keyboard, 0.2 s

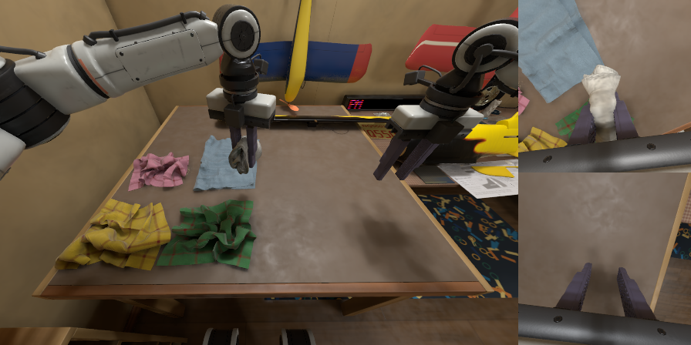R 327 306 301, 0 100 0, 100 0 1, 45. L -34 294 338, 0 100 2, 95 0 -32, 22. Base. Head 0 45. Camera 1228, 0 71 71, 100 0 0

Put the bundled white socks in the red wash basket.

L> a36 r8 s13 k1 e1 x4
